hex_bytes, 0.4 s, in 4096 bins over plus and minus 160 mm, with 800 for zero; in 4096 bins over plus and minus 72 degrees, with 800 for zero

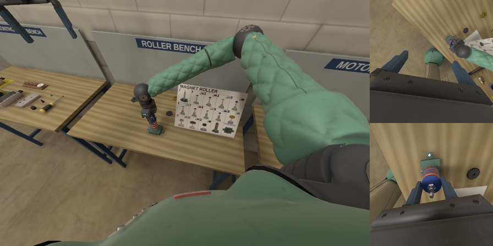R -202 603 482, 0 100 0, 13 0 99, 47. L -413 144 444, 0 100 0, 95 0 31, 110. Base. Head -18 53. Camera 734, 0 80 60, 100 0 0

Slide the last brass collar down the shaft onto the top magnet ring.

7EA8017E5800800800705800800800800800800000800800800800800
